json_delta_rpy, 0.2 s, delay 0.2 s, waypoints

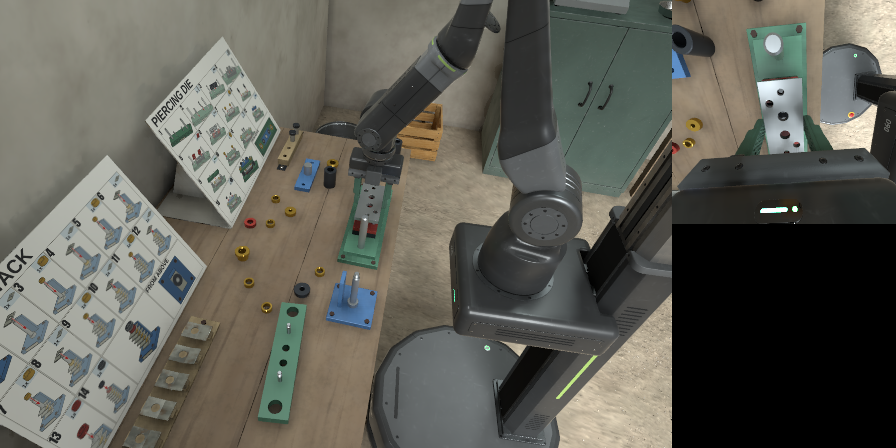R 369 -136 81, 0 0 -100, -100 7 0, 54. Base. Camera 381 665 775, 6 -71 -70, -99 -14 6

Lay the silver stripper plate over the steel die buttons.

{"arm": {"position": {"x": 0.7, "y": 1.5, "z": 0.4}, "rotation": {"roll": 0.0, "pitch": -0.2, "yaw": -0.4}, "grip": 0.40}, "base": {"forward": 0.0, "left": -0.2, "turn_left": 0.0}}
